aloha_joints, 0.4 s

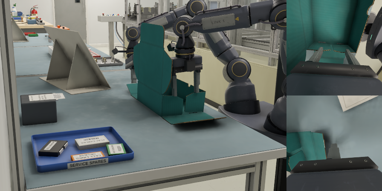R joints 21 26 1 79 2 69 -21, 506 -349 27, 11 34 -93, 1 -94 -34, 0. L joints -11 31 19 81 -25 83 -54, 470 86 87, -6 0 -100, -100 -1 6, 75. Torso joints 389. Base. Camera 1065 1224 397, -35 -90 -25, -93 36 0
[-0.196, 0.548, 0.329, 1.419, -0.445, 1.445, -0.938, 0.68, 0.364, 0.453, 0.015, 1.382, 0.032, 1.206, -0.370, 0.00, 0.389, 0.000, 0.000, 0.000]

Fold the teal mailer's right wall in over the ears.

[-0.189, 0.560, 0.326, 1.429, -0.444, 1.430, -0.941, 0.71, 0.373, 0.467, 0.020, 1.386, 0.049, 1.197, -0.380, 0.00, 0.389, 0.000, 0.000, 0.000]
